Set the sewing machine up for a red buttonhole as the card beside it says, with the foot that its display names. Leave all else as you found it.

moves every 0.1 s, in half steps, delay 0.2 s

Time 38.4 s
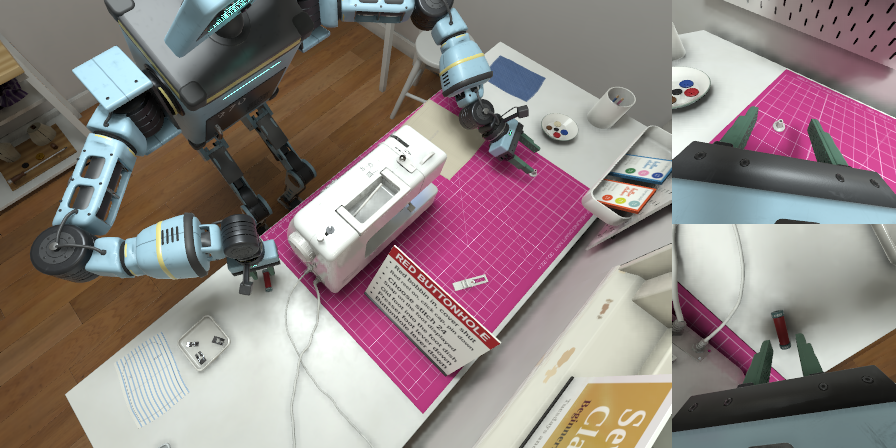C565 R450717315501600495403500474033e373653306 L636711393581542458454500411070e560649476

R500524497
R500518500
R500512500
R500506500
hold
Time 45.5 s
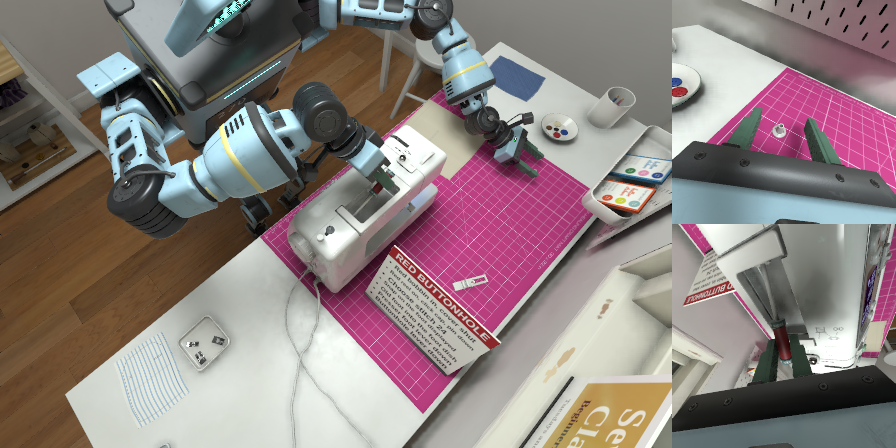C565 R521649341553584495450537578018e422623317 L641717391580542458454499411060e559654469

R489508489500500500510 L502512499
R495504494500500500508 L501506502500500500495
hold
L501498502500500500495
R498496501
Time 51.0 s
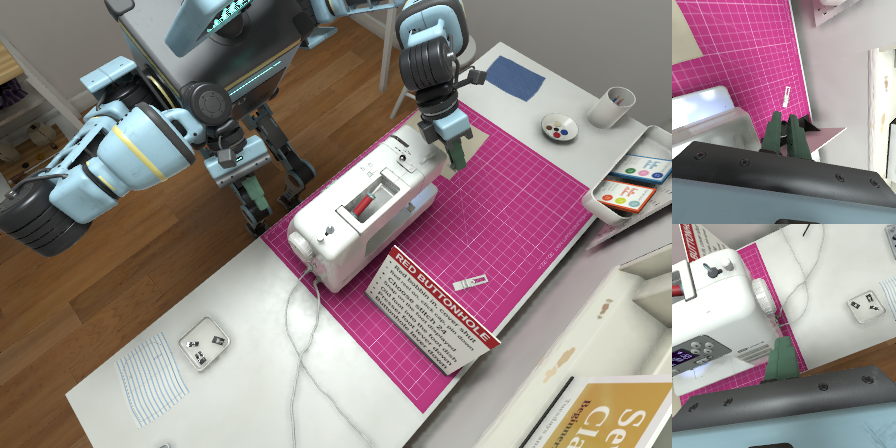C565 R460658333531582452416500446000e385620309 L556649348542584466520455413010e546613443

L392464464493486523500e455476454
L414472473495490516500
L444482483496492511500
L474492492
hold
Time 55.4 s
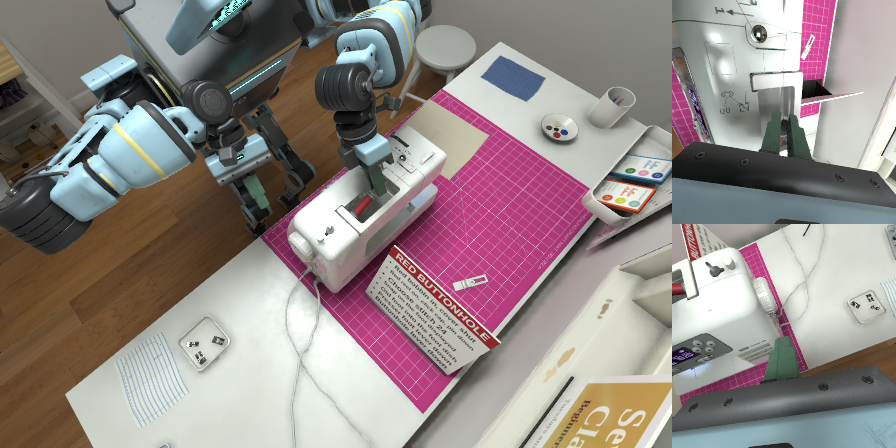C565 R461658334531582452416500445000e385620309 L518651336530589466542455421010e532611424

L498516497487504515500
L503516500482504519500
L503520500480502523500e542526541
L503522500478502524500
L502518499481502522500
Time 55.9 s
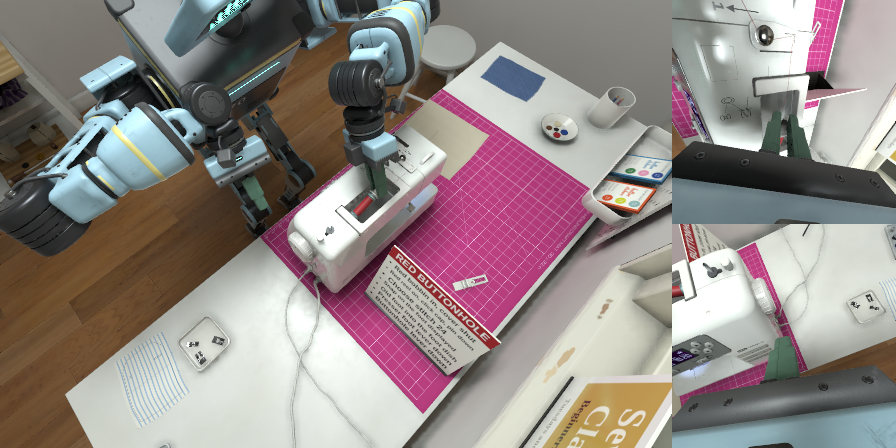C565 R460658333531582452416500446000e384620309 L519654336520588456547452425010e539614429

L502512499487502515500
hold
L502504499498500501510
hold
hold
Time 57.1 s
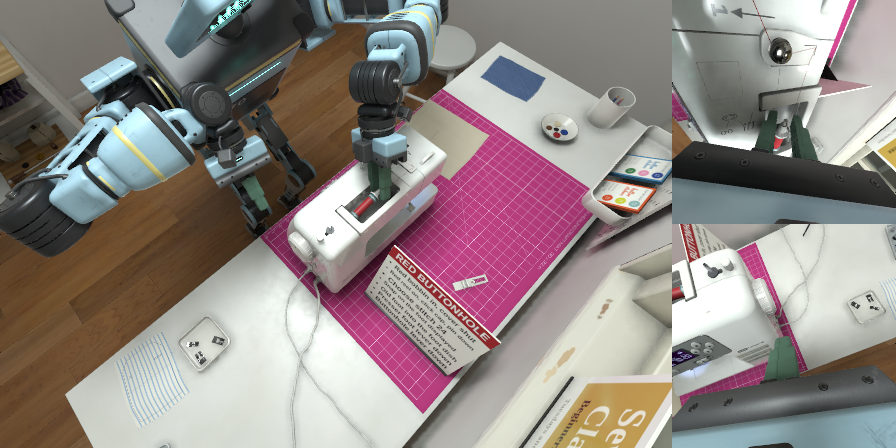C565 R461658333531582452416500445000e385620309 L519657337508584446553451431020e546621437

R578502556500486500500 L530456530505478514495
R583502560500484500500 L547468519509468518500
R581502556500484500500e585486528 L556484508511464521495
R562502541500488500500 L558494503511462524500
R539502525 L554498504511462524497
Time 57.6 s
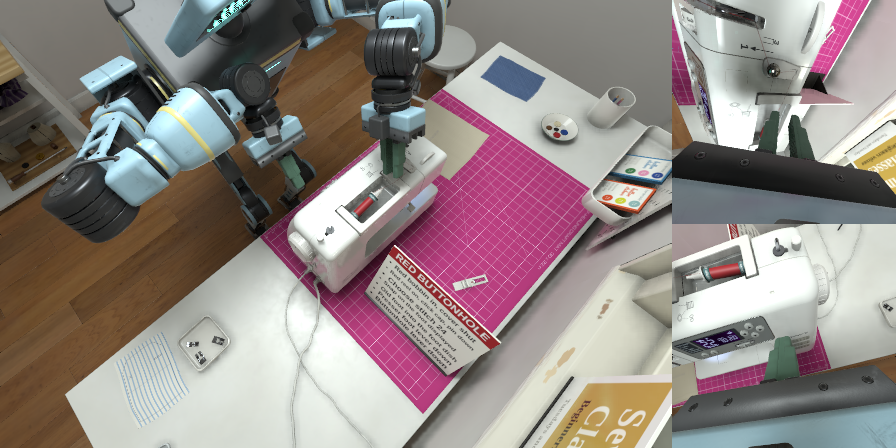C565 R478658346536582456423500436000e405616313 L525647343508587451567458438015e547617441

R520502513500496497500 L549502505511462524500e495498494
L548504506509462526497
R499500498500500500500 L547504509511462527500
L544506509511462527500
L540510510509464528500
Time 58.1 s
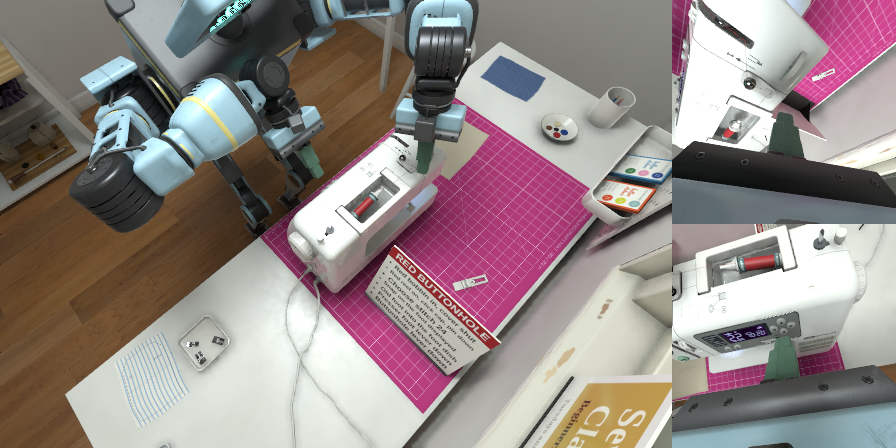C565 R488659352540582458427500432000e415615317 L541647344501593463593485467000e546617439

L539512511509464528500
L535514513509464528500
L533516513507464530500
L531518514507464530500
L530518513509466528500
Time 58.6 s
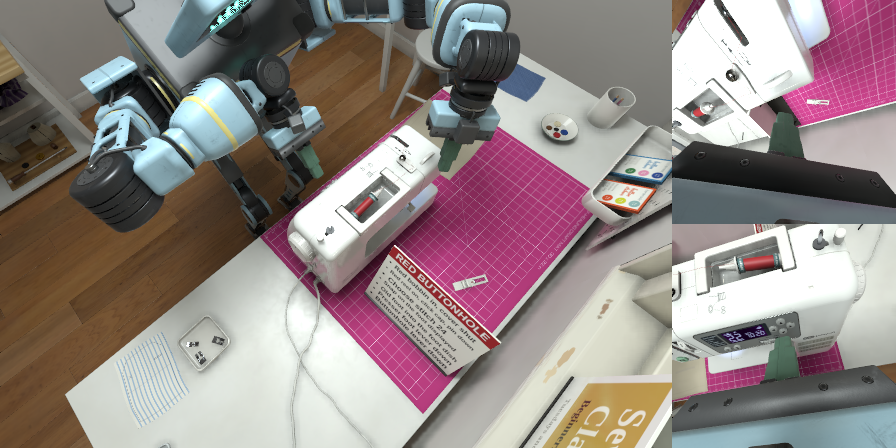C565 R488659352539582458427500432000e415615317 L552650348487595470599513501000e546620437

L522514509507476522500
L512508506504484515500e502502499
L505504504502492506500
hold
L500500500500500500500
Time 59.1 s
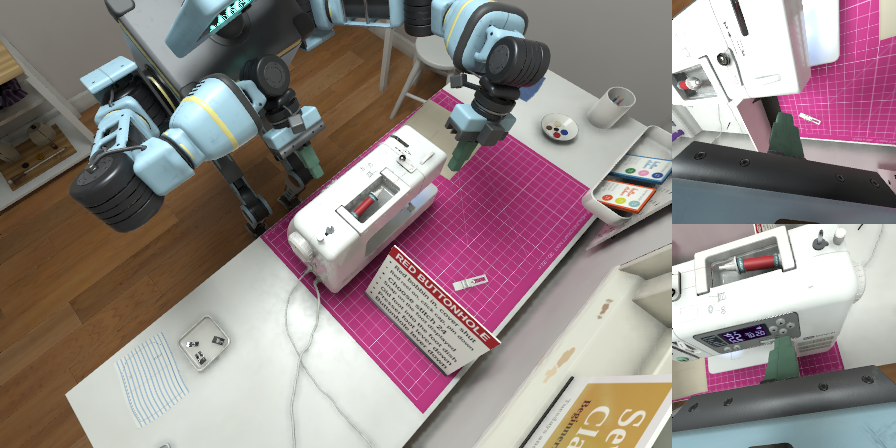C565 R488659352539582458427500432000e415615317 L557654350475592471591532525000e547624437

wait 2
R507502492
R513506485
R517510482500498500500
R513508485
R510504487
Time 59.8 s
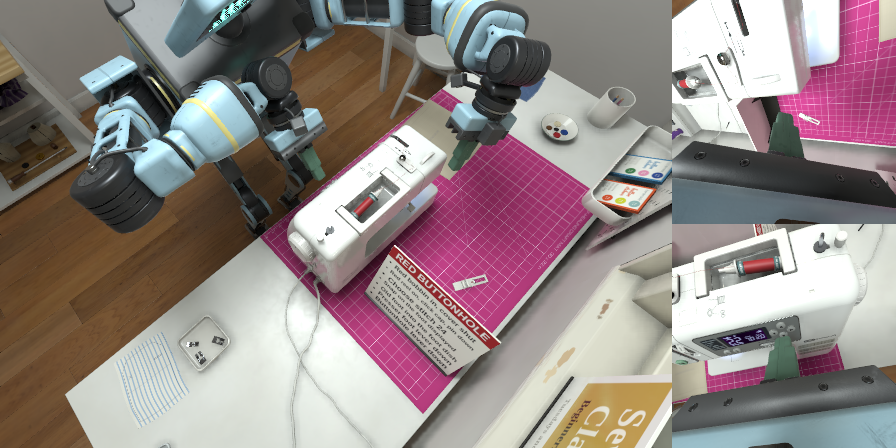C565 R489660351539582458427500432000e415616317 L558654350475592471591532525000e547624437

R508504491
R506504495
R505504496
R500502500
R495498504
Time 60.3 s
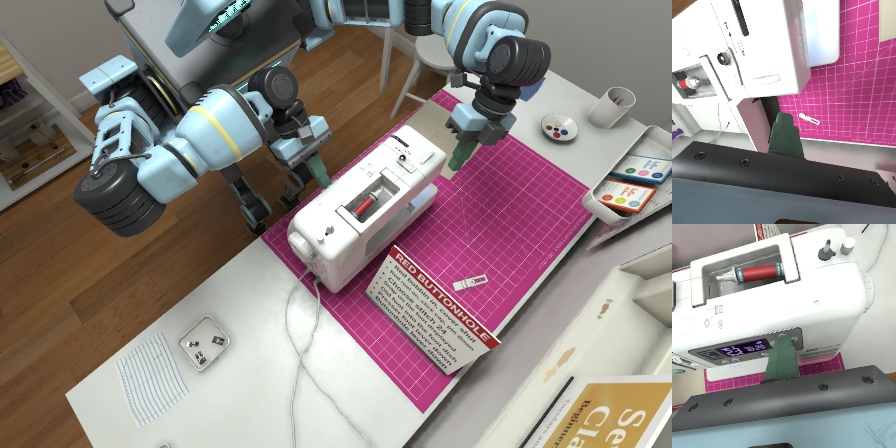C565 R492661348539582458427500431000e415617316 L557654350475592471591532525000e547624437

R498500501
R503502498
R504502495
R504502495
R497500502
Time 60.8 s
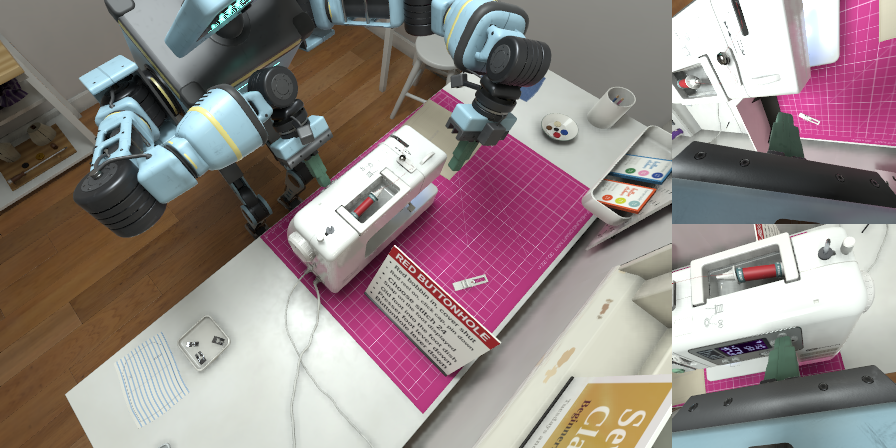C565 R492661348539582458427500431000e415617316 L558654350475592471591532525000e547624437

R490496510
R492496509
hold
hold
hold
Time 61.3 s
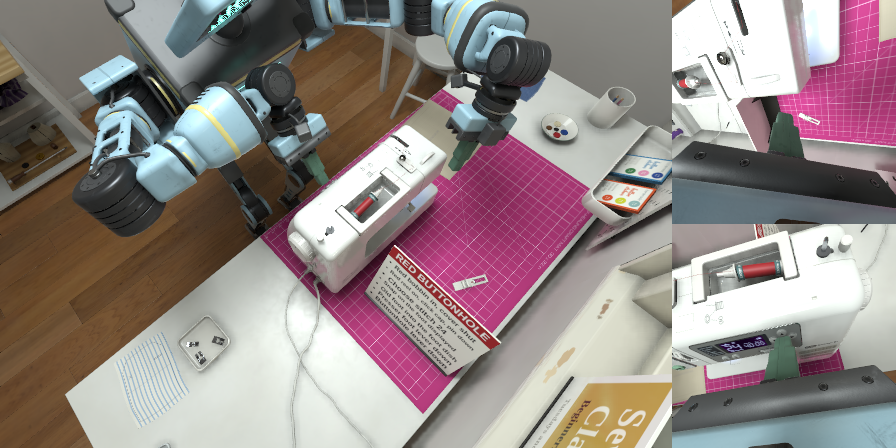C565 R490660349539582458427500431000e415617316 L558654350475592471591532525000e547624437

hold
R492500519499500498528 L506512505503490510500
R489508541498500497500 L516524511507478520500
R505534566491500492500 L522534519509470526500
R528564579486500488500 L523536520513464530500
R548580576483498485500e604520557 L519540521513464533500
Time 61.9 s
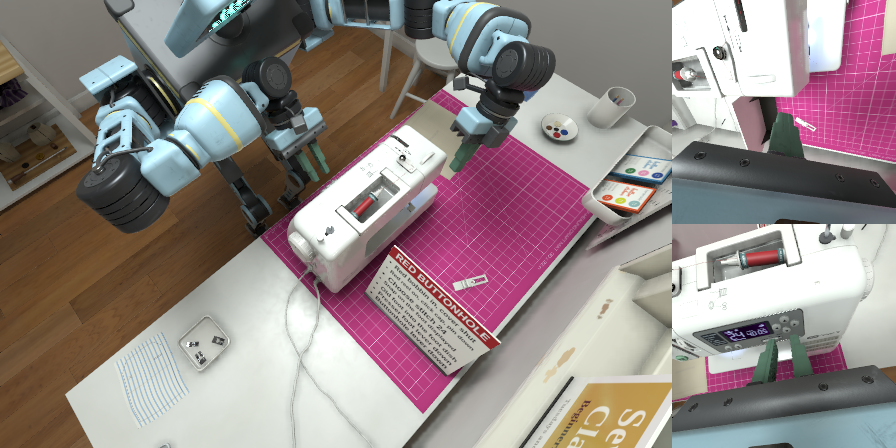C565 R489662355541580457427500431026e417616317 L560657352470591471585540536000e548626437

R564584564484498482500e603530565 L513540520513464533500
R579582548482500483500e597538572 L510538520514464535500
R591578531482500483500 L507536520515466536500
R600574519481500482500 L502536519515468536500
R599568515482502483500 L497536520515468536500
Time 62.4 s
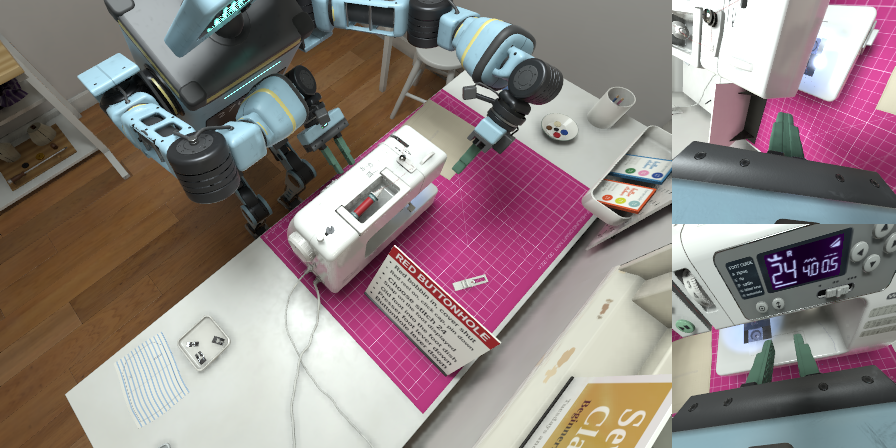C565 R505683372552566446428500431028e443622333 L564667357452582469552555566000e551634440

R578552510485500487500 L495534519515468536500
R552534506490500490500e525556526 L493534518516468538500
R526516501e509544506 L491532514516468538500e511530531
Re502518499 L490534513518468537500
L488532514517468535500
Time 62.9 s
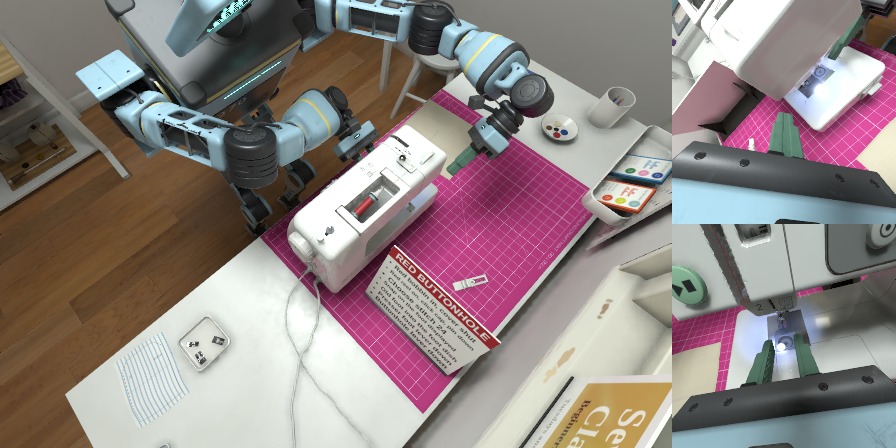C565 R525697376558552437427500432028e458636348 L563677362436568463509554584000e555644447

R500500500 L487534513516470538500
L487532510516470538500
L485532507518470537500e504548538
L485532507518470537500e500554540
L485532507516468538500e500554540
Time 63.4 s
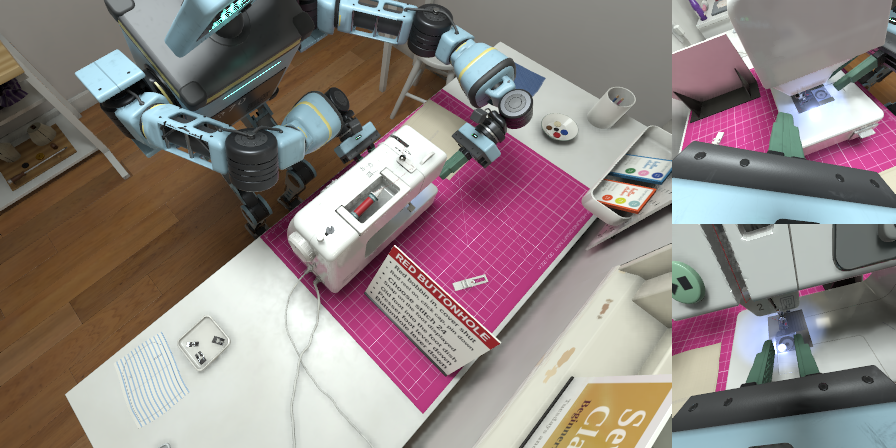C565 R526697376559552438427500432028e458638348 L559686365428551452467536587000e557654456

L485532504516468538500e496550541
L486532501517470535500e492550536
L490526500513478527500e491542527
L493516500508486517500e495528519
L497506500503492508500e499512511
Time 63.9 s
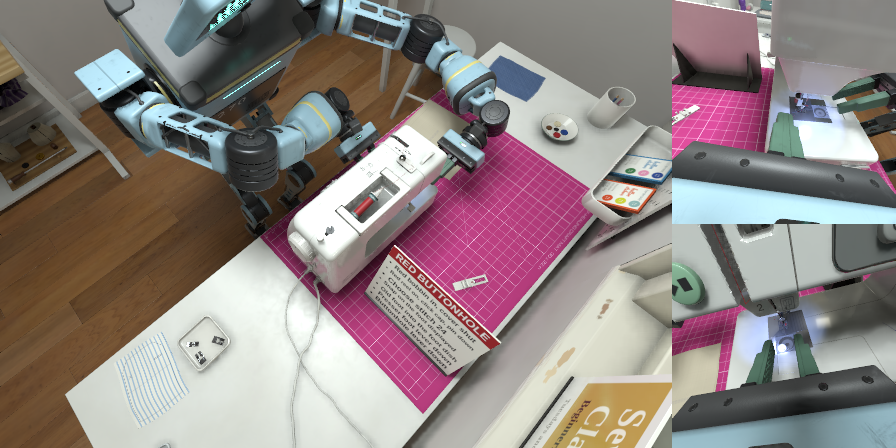C565 R526697376559552438427500432028e458638348 L555695367429535439436505577000e557667467

hold
L500500500
hold
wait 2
R507504492498500501497 L490502493
R513510485 L481506485
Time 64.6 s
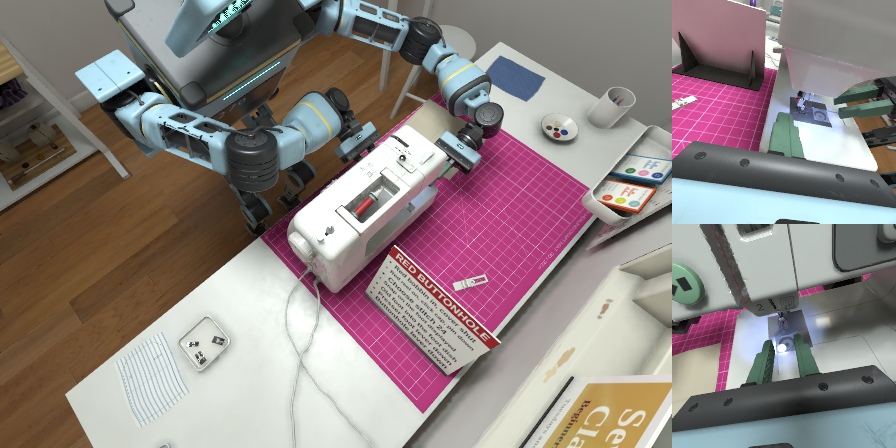C565 R526697376559552438427500432028e458638348 L555696367431533436432500574000e556671470

R520514480 L473508478500500503500
R522514476 L469508476500498503500
R520512477 L469508476498498501500
R519508478 L470506477498500501500
R517506479 L473506478497500502500
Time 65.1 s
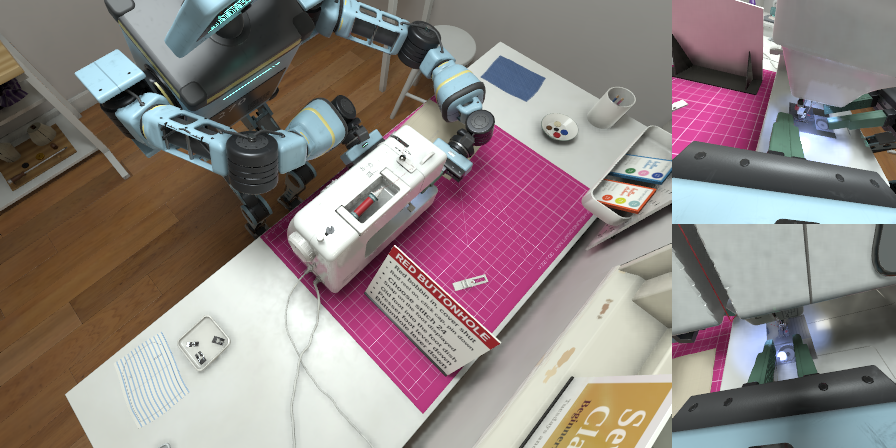C565 R530700372558552437427499432025e458640347 L549697362430532436432499573000e555673468

R515504483 L477506480
R510502487 L481504485498500501500
R507500492 L486500491498500501500
R505500496 L494500495
R502500499
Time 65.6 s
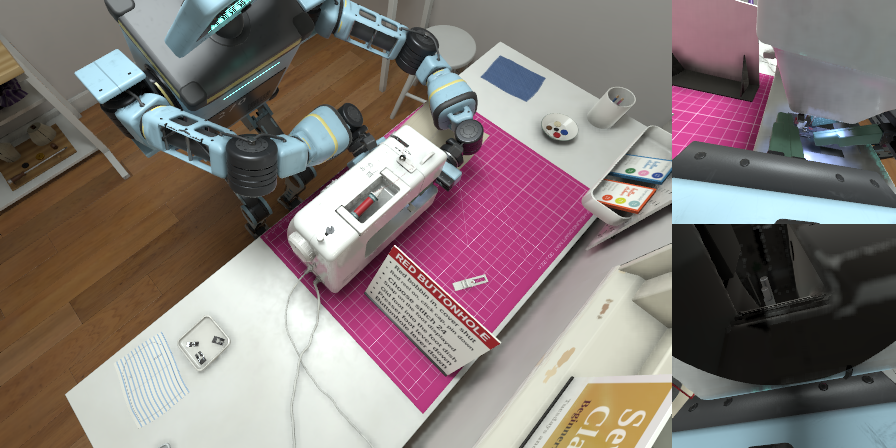C565 R534701367558552437427500432025e457641346 L542699357430529435432500573000e554676465

hold
R500500500500500500496
hold
R500500500500500500496
hold
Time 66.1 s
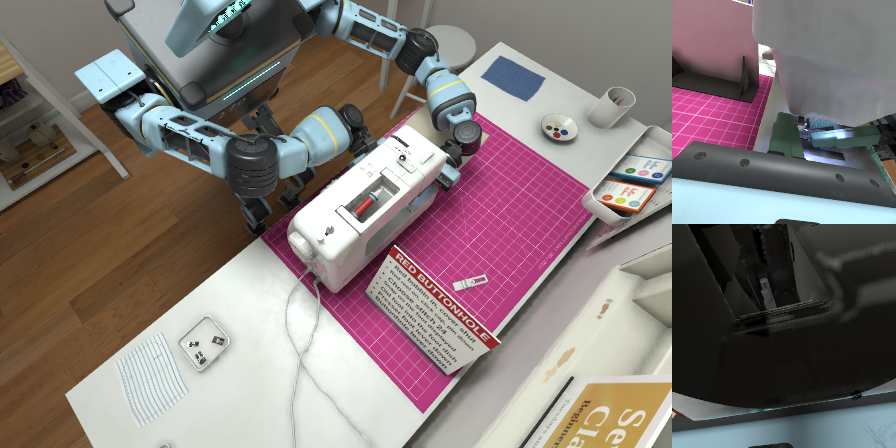C565 R534701366558552437427500432021e457641346 L541699356430529435432500573000e554676465

R500500500500500500496
hold
hold
L498500504
R500500500500500500496 L495500506
L493500508e503494510
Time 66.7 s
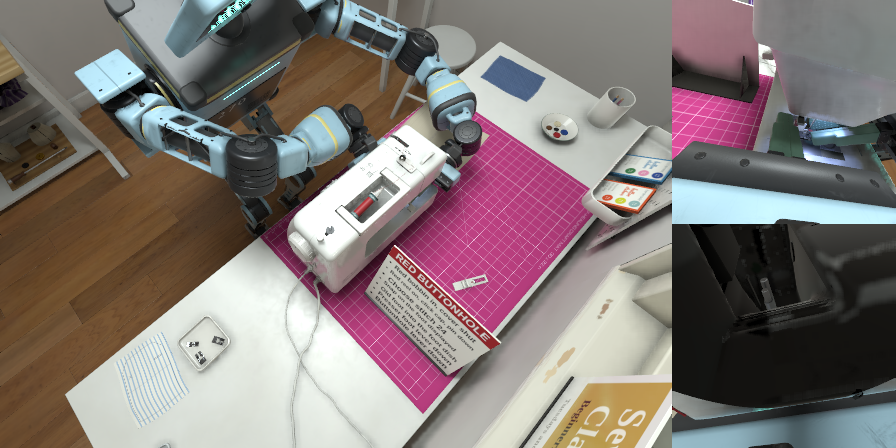C565 R534701366558552437427500432016e457641346 L541699356430529435432500573000e554676465

L490500507
L492500506
L490500507
hold
hold
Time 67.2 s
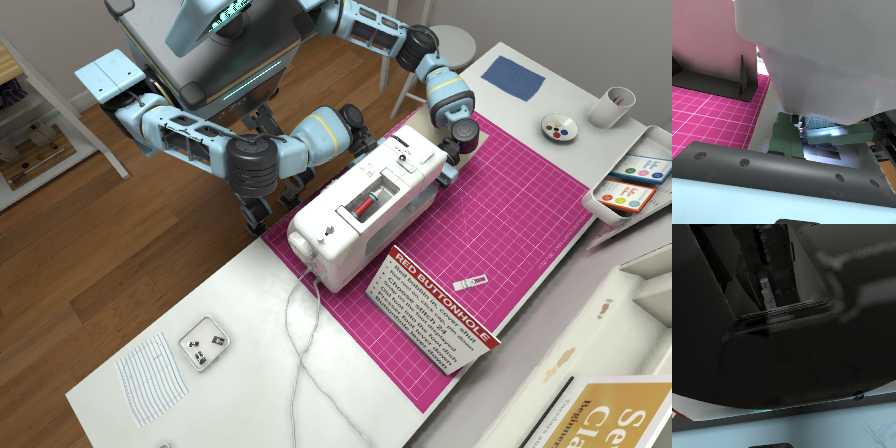C565 R534701366558552437427500432016e457641346 L540699358431529434431500572000e554675467

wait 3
L492500506501504502500
L490500507
L489500511
L487502513
L485502514501506502500
L484502515
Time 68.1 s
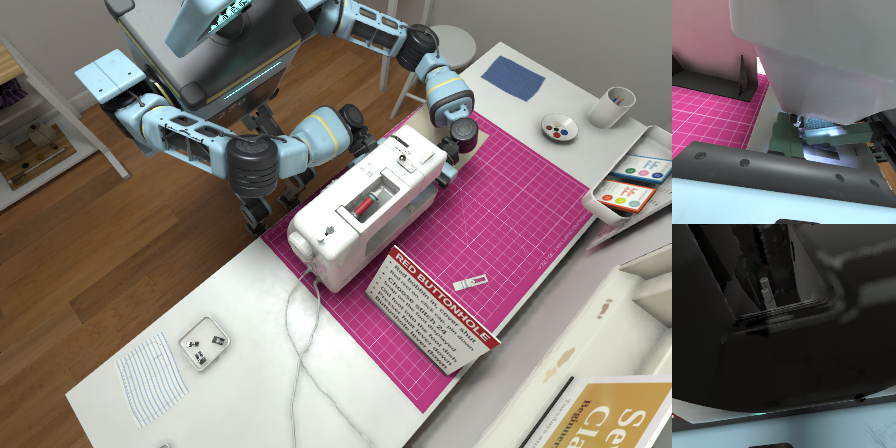C565 R534701366558552438427500432016e457641346 L540699358431529433430500572000e554675468

R498498501 L498498501500500500500
hold
hold
hold
hold
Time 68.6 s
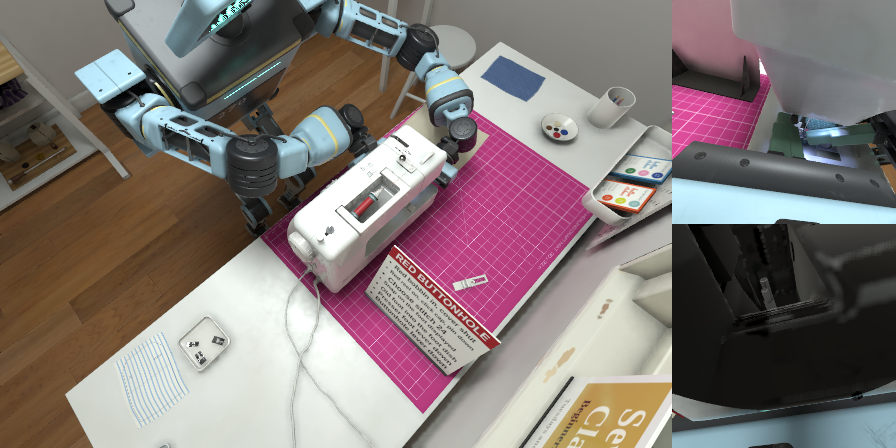C565 R534701366558552437427500432016e457641346 L540699358433529432429501570000e554676469

hold
R500502503
R500506503
hold
hold
R495498506
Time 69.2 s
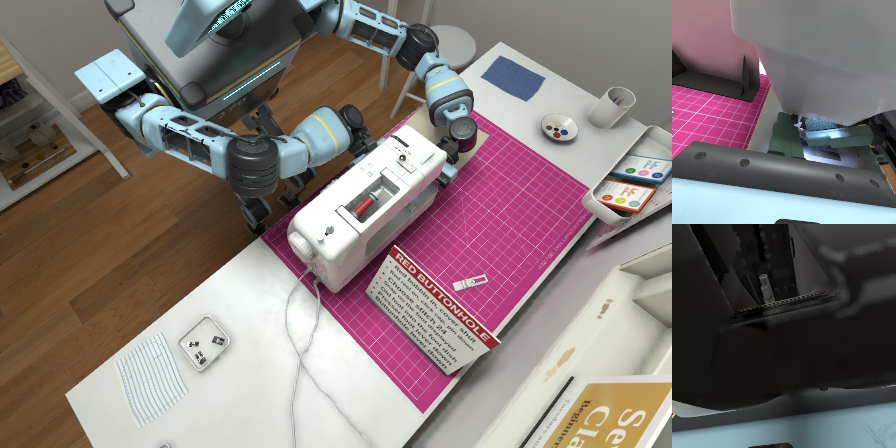C565 R534702367558552437427500432016e457641347 L540699358433529432429501571000e554676469

R489498511
R483498518
R480496523 L496498505
R473488531504500502500 L500498500
R458480534508500507500 L508496497
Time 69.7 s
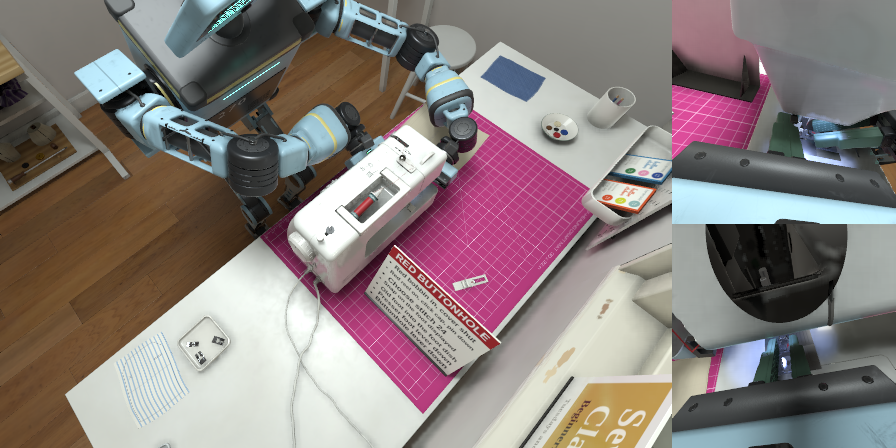C565 R532702369558552438427500432016e458641347 L540699358433529432429501571000e554676469

R432476519514502515500 L525494503
R405476497520504523500 L543492517502504499500
R387478478523506527500 L554490534503506498500
R380480465526506531500 L555486546501508494500
R379482457526506531500 L539490551493520488500
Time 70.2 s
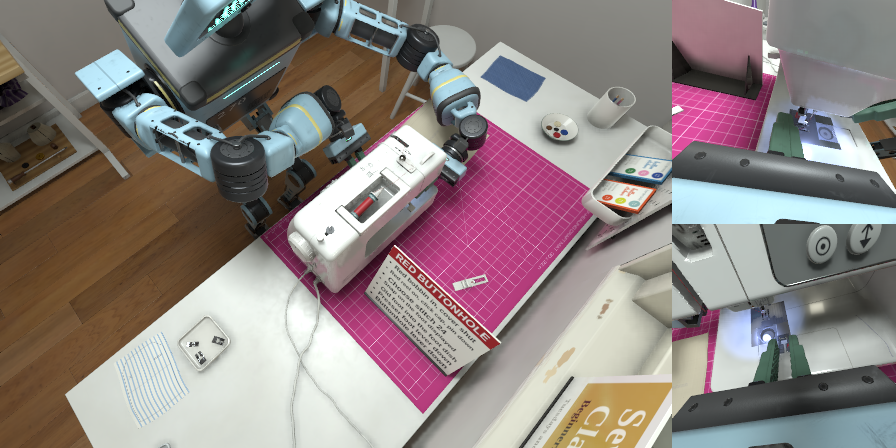C565 R514696373550566444426499432016e453636341 L547698360431530434431500573000e555675467

R381484450526506531500 L516494548483534481536
R383488443526506531500 L500496540477540477500e503486480
R387492435525506529500 L497498535475540477500
R393496429522504526500 L496500534476540478500
R396502421520504523500 L496502531477542477500
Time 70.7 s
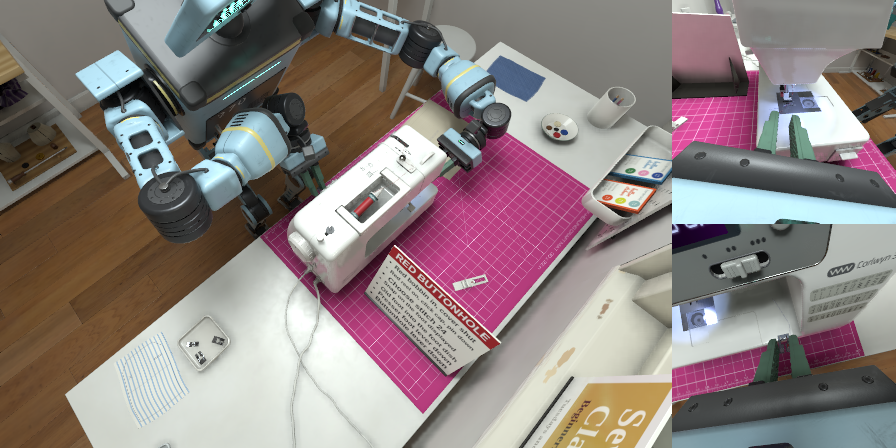C565 R482692360527587460424494435016e430632319 L554695372421534449453520586023e556671466

R406508413516502518500 L499502528477542477500
R412514408513500513500 L503504528476540478500
R417520405509500508500 L505506526476540478500
R423524403504500502500e359522500 L505506526476540478500
R426528400499498496500e360524514 L508506524475540477500e500480477
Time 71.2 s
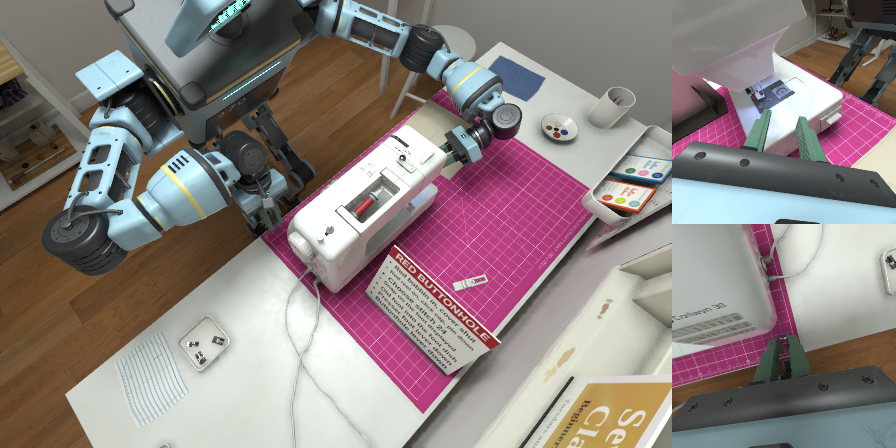C565 R457693337512596474425491435016e392636306 L554696380414543472494546589036e555669459

R428530402496496491500e361528528 L513508523477540477500
R428534402490496487500e366532542 L516506521477542477500
R427538405488494484500e367532554 L516510521476542478500
R424538407484494479500e373522567 L518508517476540478500
R421540410482494476500 L522512516477540477500
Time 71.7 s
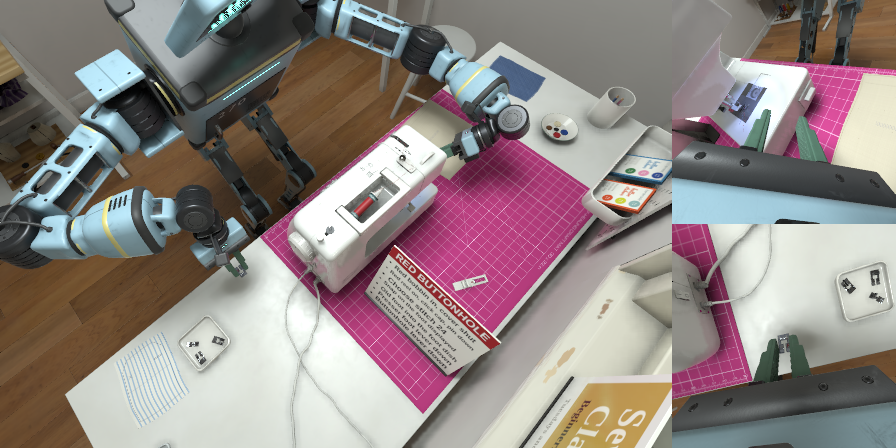C565 R437702311519594472426495433016e354644311 L557698387418557494537561570036e555664452

R419538414478492474500 L523510513477542477500
R420536422478492474500 L524512512476542478500
R437526440481494479500 L528512511476540478500e504472499
R456518463488496484500 L532512509477540477500e504470499
R480508480494498492500 L534512504477540477500e503480500
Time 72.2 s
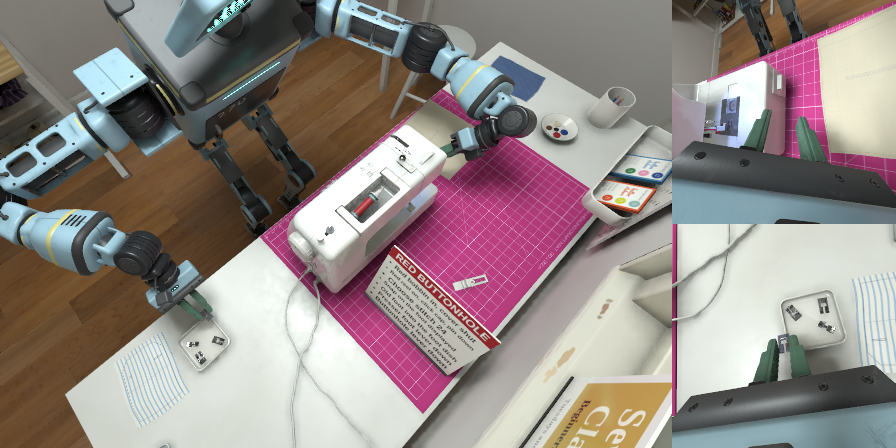C565 R417712288541581459430499429016e324649332 L563701391432573508570562535036e554660448

L534514502476542478500e503488500
L537512502476542478500
L538512501477542477500
L540514500479542479500
L542512496479542479500
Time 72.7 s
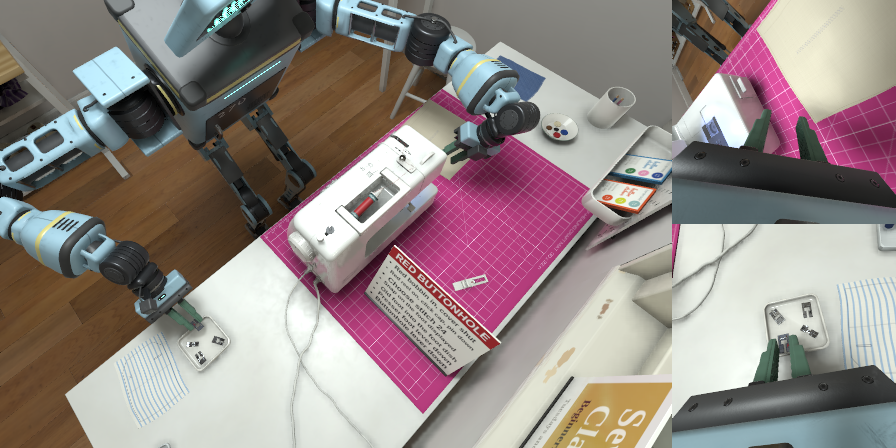C565 R413713284546577456431500428016e319649337 L573704392453588513587548491036e555654449

L544512492479542479500
L546512490477542477500
L547512489477542480500
L549510488477542480500
L550512487479542479500
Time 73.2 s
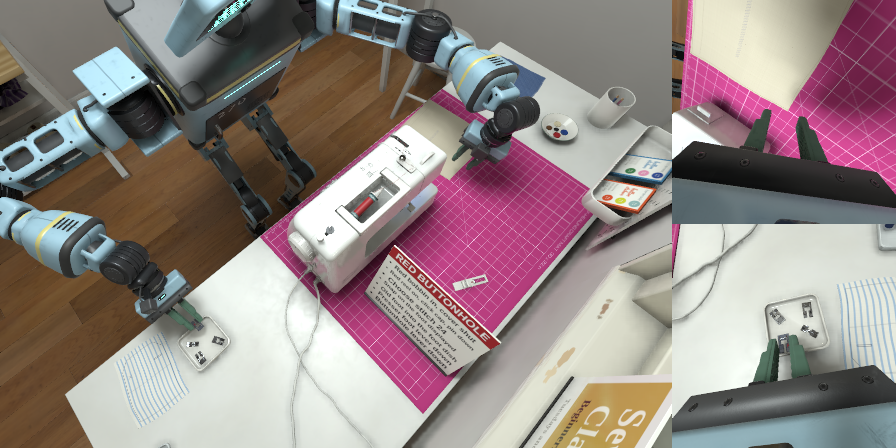C565 R413713284546577456431500428016e319649337 L584708390477597508583524449036e556653451

L547510486480540480500
L536508488485532484500
L524506492489522489500
L512502496
L504500499
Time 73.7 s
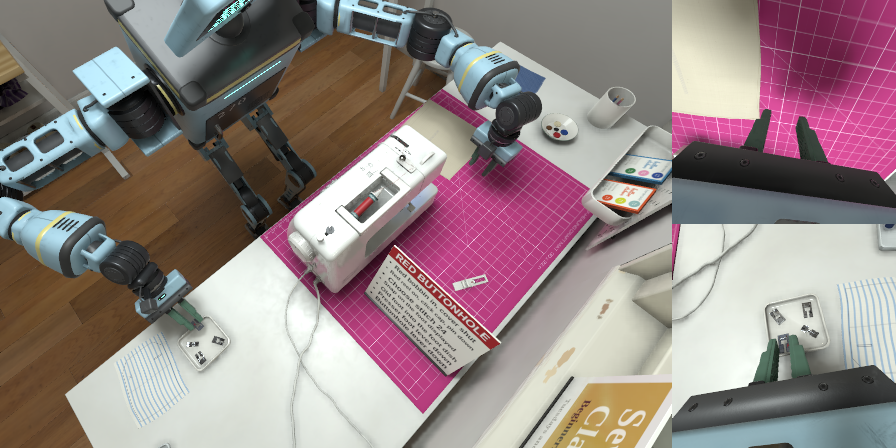C565 R413713284546577456431500428016e319649337 L596710387494600496562501421036e557654453

L500500500500500500500
hold
L500500500
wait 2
R502508496
R506518488
R508524481499500498500
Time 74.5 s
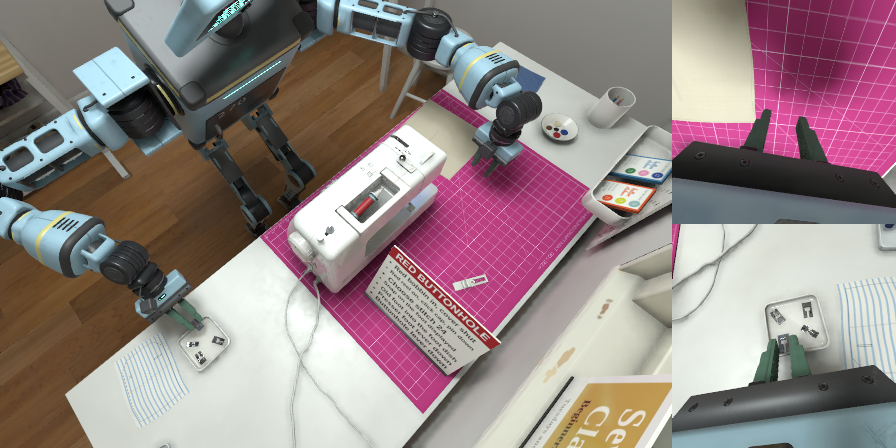C565 R413713284546577456431500428016e319649337 L597710386495600495560499420036e557654454

R507526480
R505524486
R504522492
R502514496
R500508500
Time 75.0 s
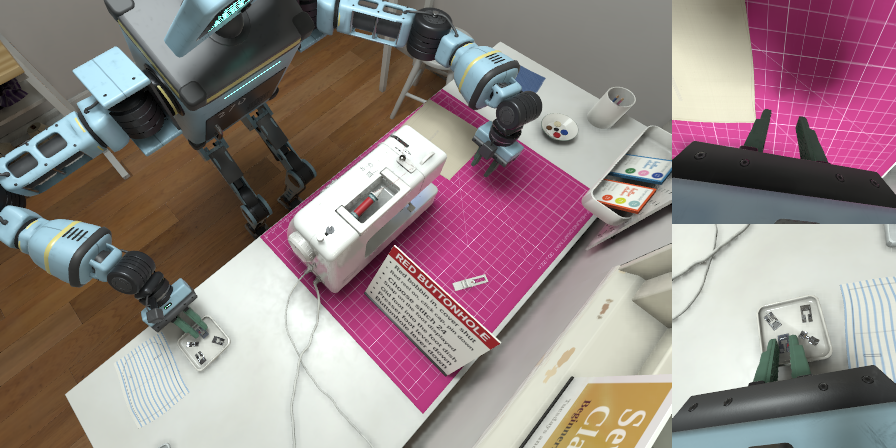C565 R415719280547577456431500428016e323649333 L597710386495600495560499420036e557654454

hold
R500504500500500500510
R500504500500500500505
hold
hold
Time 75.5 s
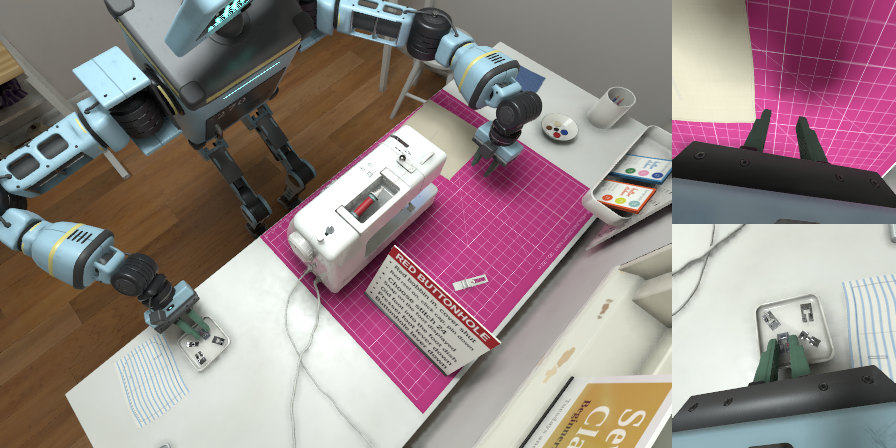C565 R415721280547576455431500428016e323649332 L597710386495600495560499420036e557654454

R497500500
R495488504
R489472508
R483452518
R475438524
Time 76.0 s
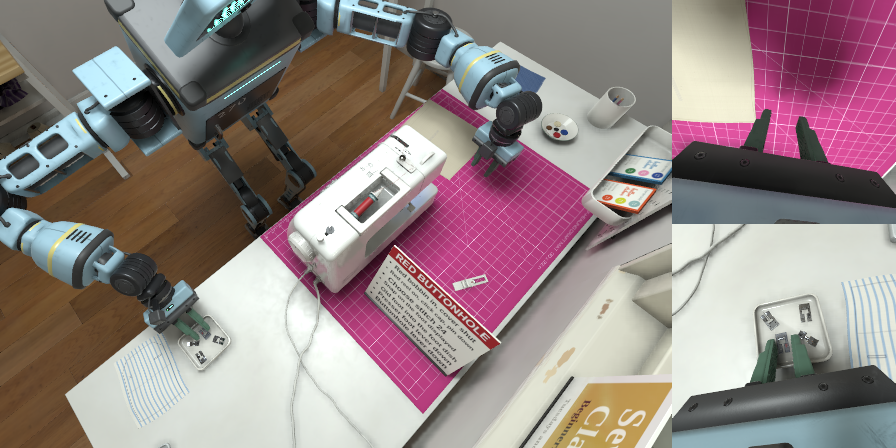C565 R415720280547576455431500428021e323649333 L597710386495600495560499420036e557654454

R467432533
R461434538e457500566
R467448533
R479466521
R490484510
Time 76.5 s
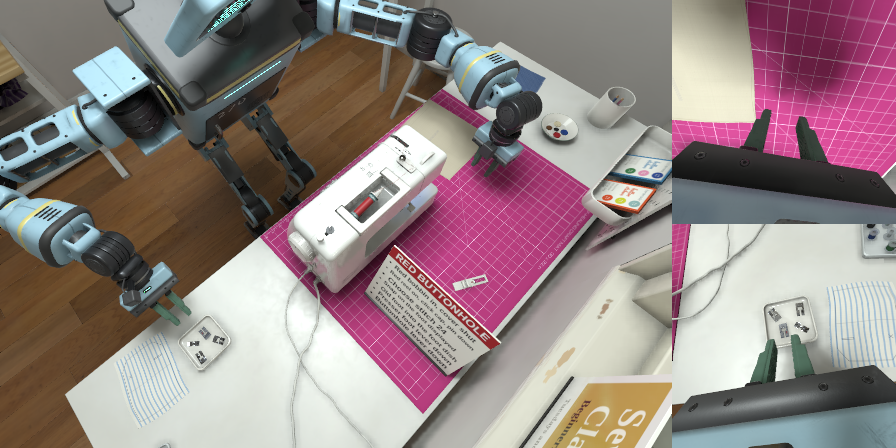C565 R407704287547576455431500428021e313648346 L597710386495600495560499420036e557654454

hold
hold
hold
B502501496
B509504484
B518509467
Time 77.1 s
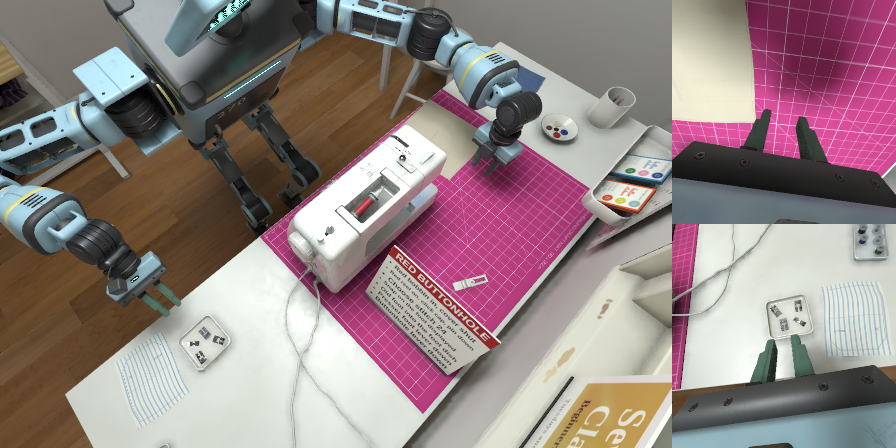C565 R404700290547576455431500427021e310647351 L597710386495600495560499420036e557654454

B526513451
B532516439
B535517434
B536517433
B534516438
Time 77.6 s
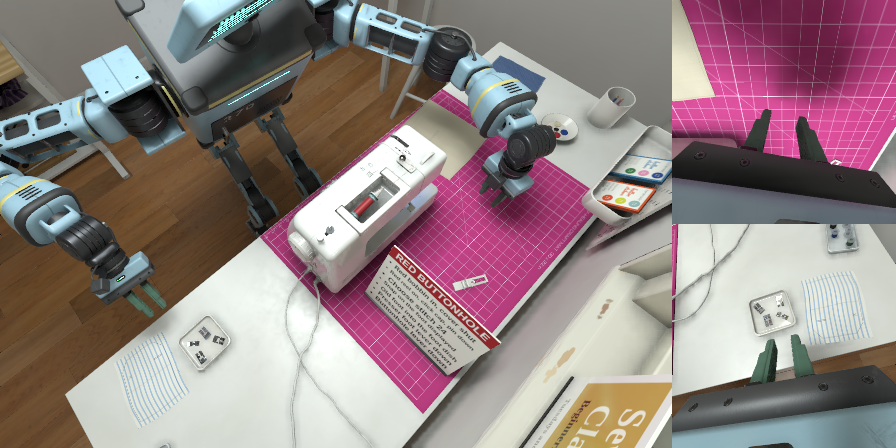C565 R394700289540576449422500438021e309647362 L598710358494600495548499412036e567654430

B528514448
B520510461
B511506477
hold
hold
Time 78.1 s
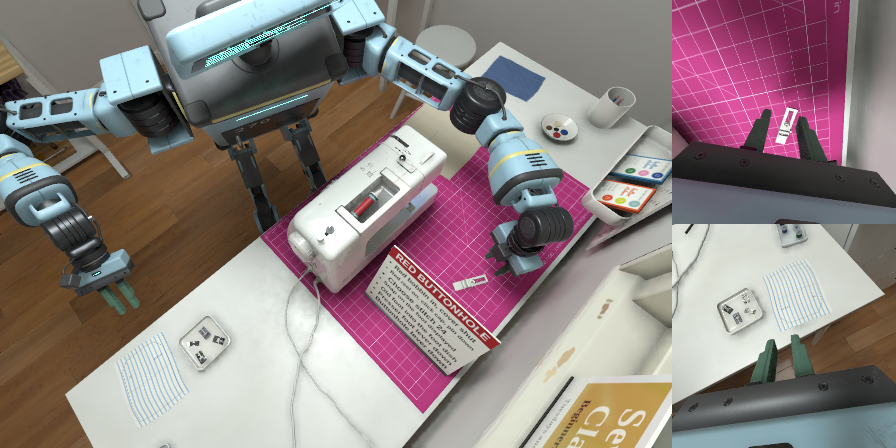C565 R378700290529576442410500455021e311647380 L592711314493600497528499404036e577654392

hold
hold
hold
hold
R500500500
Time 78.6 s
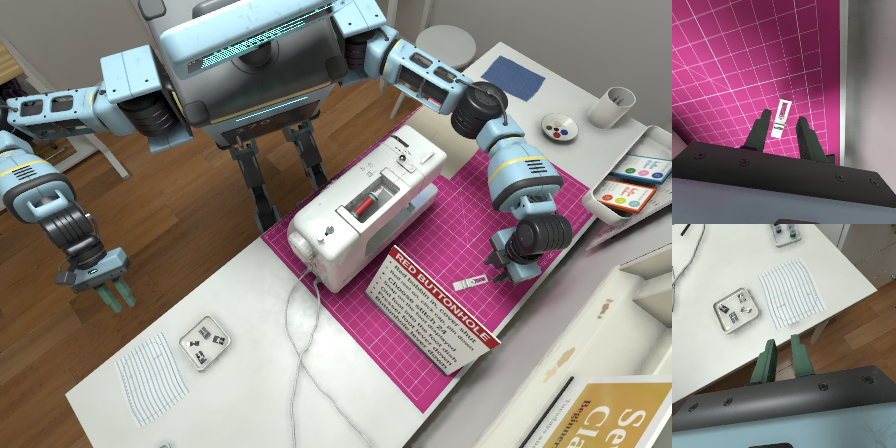C565 R377700291528576442410500457021e311647381 L591710312494600497527499404036e577654390

hold
hold
L497516498500500500495
L493532496500502500500
L490544494502504501500
L490548494
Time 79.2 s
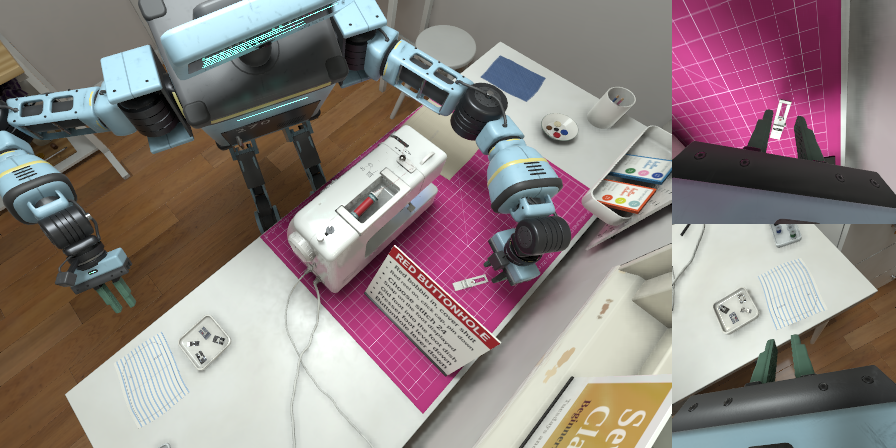C565 R377700291528576442410500457021e311647381 L591713312494600497527499404031e577655389

L492546495
L495536497
L498522499500502500500
L500512500
L500506500
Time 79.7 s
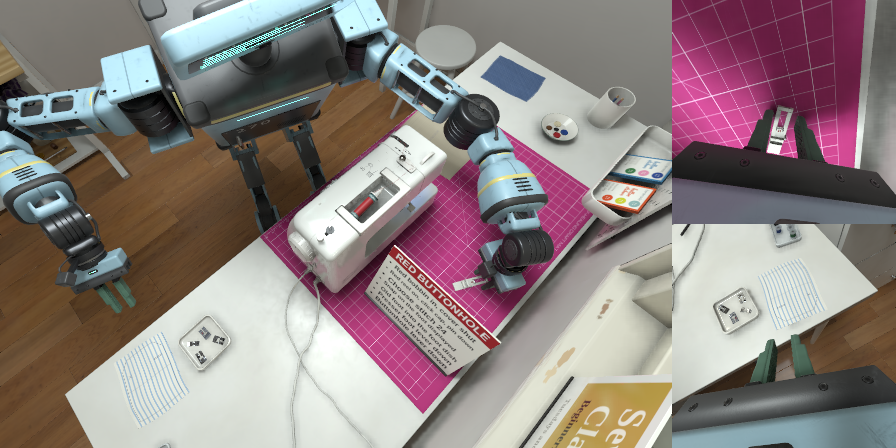C565 R377700291528576442410500457021e311647381 L589724311493600498525500403031e575660387

hold
L500504500500500500469
hold
hold
hold
hold
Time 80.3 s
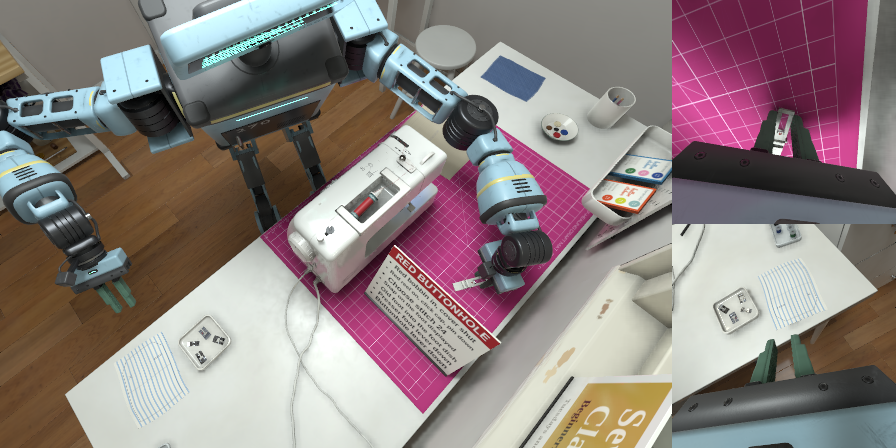C565 R377700291528576442410500457021e311647381 L589724311493600498525500403020e574661387

hold
L499498502500494500500
L499492502502488501500
L497490505502474501500
L495492508501462498500
L495496511501456498500
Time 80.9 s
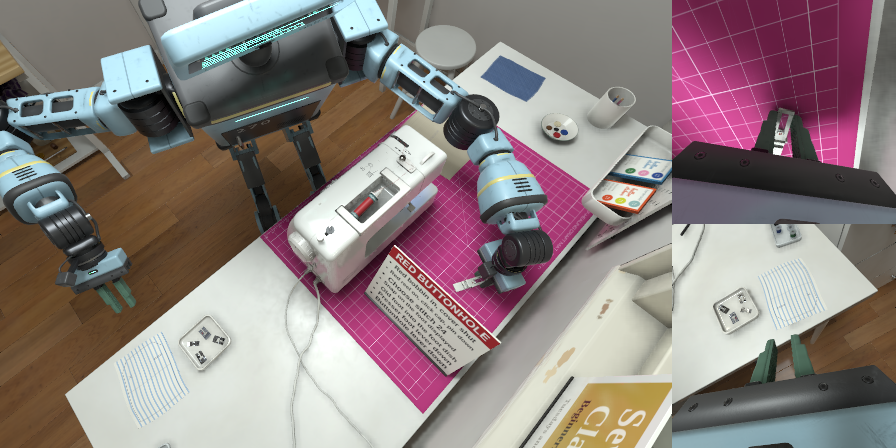C565 R377700291528576442410500457021e311647381 L588723311493600498531500405020e575661387

L495498508500454500500e514494516
L495500508500454500500
L493500507500456500500
L493502507500456500500
L491504506500454500500
